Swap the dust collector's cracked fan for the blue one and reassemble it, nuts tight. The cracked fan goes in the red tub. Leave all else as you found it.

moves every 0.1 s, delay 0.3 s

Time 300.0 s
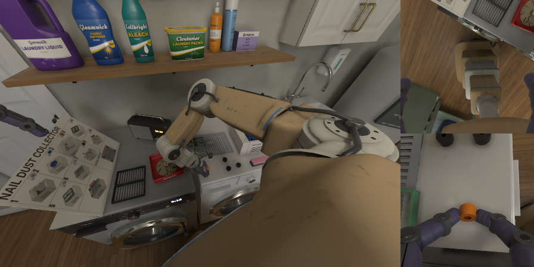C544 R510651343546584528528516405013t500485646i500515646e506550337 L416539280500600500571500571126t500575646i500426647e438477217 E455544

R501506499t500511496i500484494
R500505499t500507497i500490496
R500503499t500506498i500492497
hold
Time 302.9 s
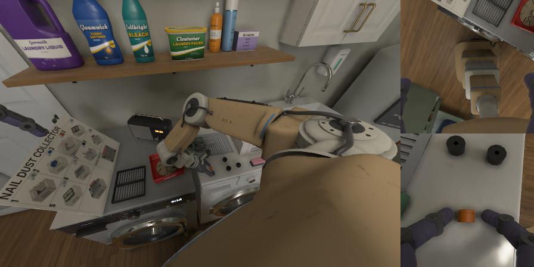C544 R515656346554580524541500409032t500475646i500524647e505556335 L416539280500600500571500571126t500575646i500426647e438477218 E455544

R504496502488500526500e584495516
R504498501488501527500e580495505
R504499501488501527500
R504501501488500527500
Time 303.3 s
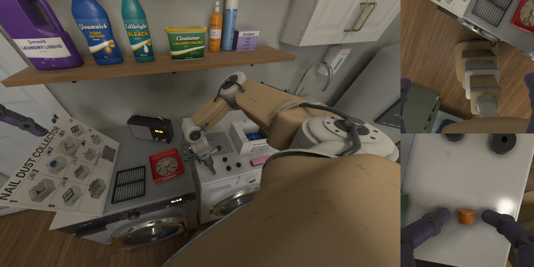C544 R515655346522597510542499409034t500474646i500524647e535549351 L416539280500600500571500571126t500575646i500426647e438477217 E455544

R504502501489500526500
R504501501490500524500
R503501501492500521500
R502500500495500513500
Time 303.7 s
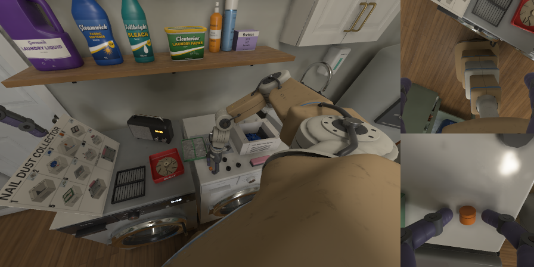C544 R516656346484598492541499409032t500475646i500524647e566548350 L416539280500600500571500571126t500575646i500426647e437477217 E455544

R502500499
hold
hold
Rt500505500i500495500
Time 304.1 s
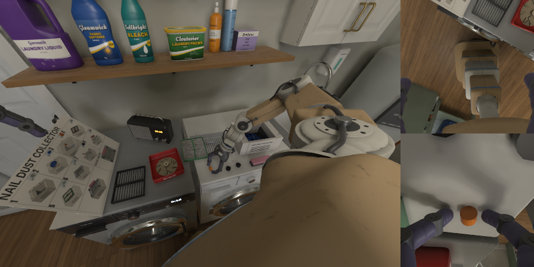C544 R516656347458589481541500409032t500476646i500524646e578550346 L416539280500600500571500571126t500575646i500426647e437477217 E455544

hold
hold
Rt500505500i500495500
Rt500505500i500496500
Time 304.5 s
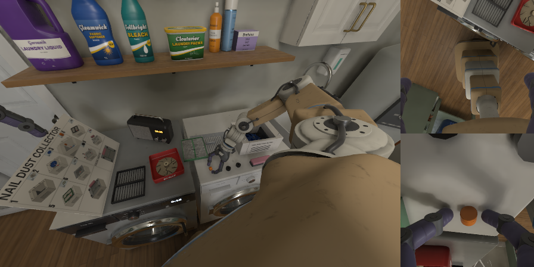C544 R516656346457588481541500409031t500476646i500524646e579550346 L416539280500600500571500571126t500575646i500426647e437477217 E455544

Rt500505500i500496500
Rt500505500i500495500
Rt500503500i500500501
Rt500505498i500493497
